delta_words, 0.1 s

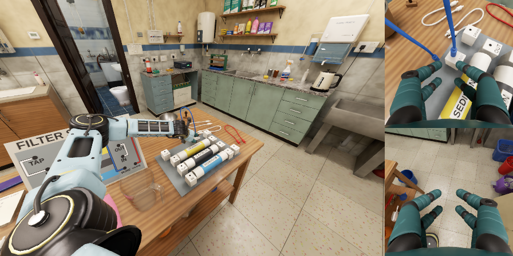R 594 258 71, 41 74 53, 80 0 -61, 26, tips 18 -21 131, 19 21 131, -19 21 131, -19 -20 131. L -12 488 605, 23 74 64, 94 2 -35, 24, tips 19 20 131, 19 -20 131, -19 -22 131, -19 19 131. Base. Head 37 34. Camera 570, 0 57 82, 100 0 0

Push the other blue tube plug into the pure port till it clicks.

R away 1 tipaway 0i500500500m500500500r500499500 L left 37 down 3 away 11 tipnear 2 cw 19 tipleft 1 close 1i500500501m500502500r500502500 B500500500 E499500
